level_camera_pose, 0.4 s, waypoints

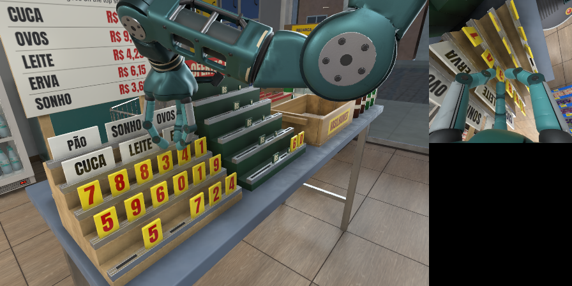R -88 190 481, -5 100 5, -22 4 -97, 20, tips 0 -18 153, 16 9 152, -16 10 153. Camera 354, -1 38 92, 100 3 0
R478547370495600505478504403020t500500500i500500500m500500500

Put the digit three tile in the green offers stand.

R472549370495600505478504403021
